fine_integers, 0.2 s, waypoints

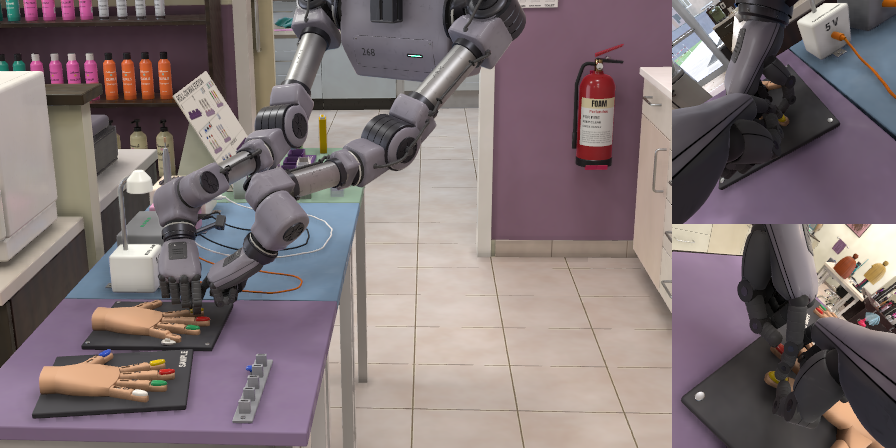R 663 -48 18, 3 5 -100, 68 73 6, 2, tips 15 34 108, 22 56 110, 5 45 63, -12 43 56, -28 40 50. L 624 19 28, -11 -8 -99, -56 83 -1, 0, tips 27 -83 88, 27 -116 118, 5 -41 64, -11 -37 59, -27 -37 55. Base. Camera 1857 1274 739, -74 -60 -30, -63 78 -2
66252,-4840,1807,11490,29062,886,174,1476,3356,10828,2164,5596,11038,500,4464,6313,-1177,4280,5557,-2777,4026,5045,62402,1946,2752,8842,-28782,740,0,2681,-8330,8768,2712,-11621,11836,500,-4061,6355,-1122,-3748,5889,-2692,-3657,5484,0,0,0

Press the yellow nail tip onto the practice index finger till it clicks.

66248,-4935,1828,11562,29108,796,42,1871,4564,10347,2066,4313,10239,500,4466,6466,-1158,4228,5718,-2766,4033,5085,62197,1554,3451,9083,-28869,1871,0,2692,-8307,8763,2663,-11069,12125,500,-3999,6397,-1096,-3672,5979,-2631,-3570,5568,0,-6,1
